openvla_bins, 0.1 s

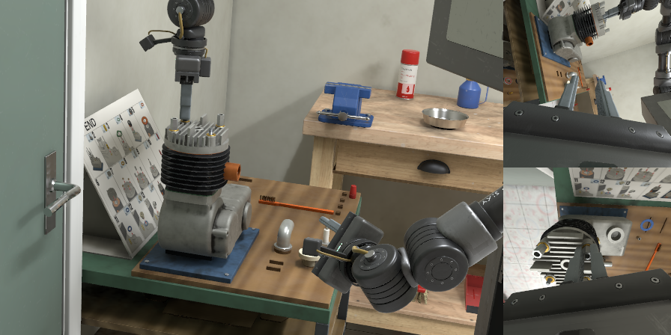R -134 -112 1694, -8 95 31, -6 -31 95, 12. L 112 108 1362, -35 -23 91, 53 -84 0, 30. Base. Camera 1542, 8 -95 -31

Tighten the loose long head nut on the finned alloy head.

128 128 128 128 128 128 63 128 128 128 128 128 128 69 128 128 128
